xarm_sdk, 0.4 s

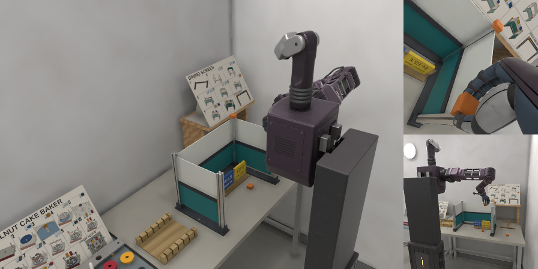R 367 -390 345, -11 -15 -98, 96 -27 -7, 24, tips 13 21 104, 18 57 105, 4 58 105, -11 52 102, -23 54 92. Base. Camera -352 848 1157, 60 -63 -50, -75 -66 -7
arm.set_servo_cartesian([367.3, -390.3, 345.5, -176.1, 9.8, 74.7])
arm.set_gripper_position(256)
arm.move_thumb(12.8, 20.6, 104.3)
arm.move_index(17.5, 57.2, 105.5)
arm.move_middle(3.6, 57.8, 105.4)
arm.move_ring(-10.7, 52.2, 101.9)
arm.move_little(-23.2, 53.6, 91.6)
base.move(0.0, 0.0, 0.0)

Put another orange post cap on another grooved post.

arm.set_servo_cartesian([382.2, -445.4, 353.2, -171.3, 10.3, 88.7])
arm.set_gripper_position(97)
arm.move_thumb(13.1, 34.7, 101.3)
arm.move_index(17.8, 48.0, 103.2)
arm.move_middle(3.7, 52.6, 103.9)
arm.move_ring(-10.6, 52.0, 101.8)
arm.move_little(-23.2, 53.7, 91.7)
base.move(0.1, 0.1, 0.0)
